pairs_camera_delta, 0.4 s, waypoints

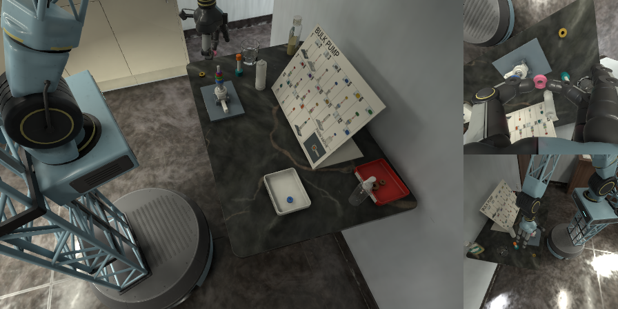R -71 -385 1005, 5 55 83, 23 -82 53, 18, tips 0 -23 158, 30 101 174, 0 19 160, -30 99 175. Camera 1551, -4 -55 -83

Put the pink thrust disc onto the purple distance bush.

position x=+14 y=+30 z=-53 rotation rx=-0.4 ry=-0.2 rz=+0.2 grip=-15 thumb thumb_x=+0 thumb_y=+4 thumb_z=-2 index index_x=+0 index_y=-1 index_z=+1 middle middle_x=+0 middle_y=-5 middle_z=-2 ring ring_x=+0 ring_y=+0 ring_z=+0
